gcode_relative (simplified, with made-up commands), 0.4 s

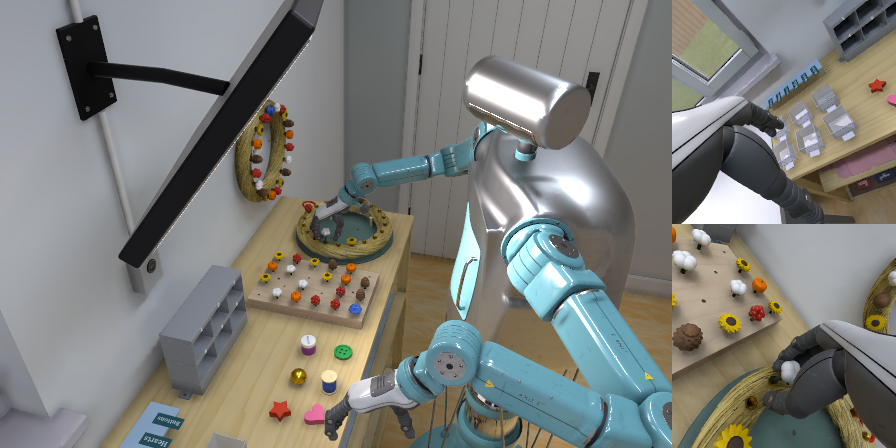R 465 -398 43, 0 0 -100, 100 6 0, 27, tips 15 27 125, 24 68 125, 6 69 125. L 323 441 273, 0 0 -100, -100 0 0, 96, tips 15 12 123, 21 -106 124, 4 -106 125. Base. Camera 333 990 1026, 6 -83 -56, -100 -7 -1

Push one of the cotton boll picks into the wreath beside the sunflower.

T1 G91 G1 X4.9 Y-1.0 Z7.4 A0.0 B0.0 C0.0 S27.1
T1 M100 (thumb) -0.2 -1.2 -0.2
